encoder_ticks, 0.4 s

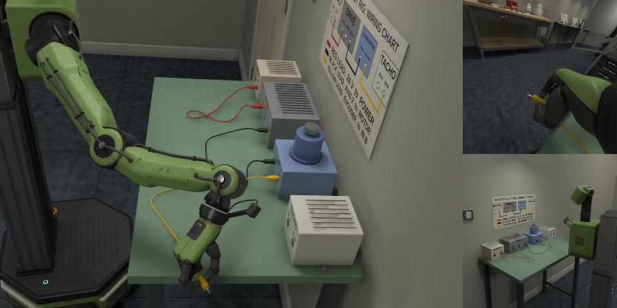R joints 37 58 49 -104 118, 353 -751 55, 10 -30 -95, -91 -41 4, 3, tips 18 34 106, 19 58 108, 7 45 63, -10 43 55. Torso joints 607. Base. Camera 198 -1336 857, 25 76 -60, 97 -24 9
2470,2709,2601,870,3388,3,18,34,106,19,58,108,7,45,63,-10,43,55,607,0,0,2048

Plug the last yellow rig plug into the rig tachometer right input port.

2465,2706,2614,873,3376,0,19,39,103,20,50,103,7,44,63,-10,42,55,607,0,0,2047
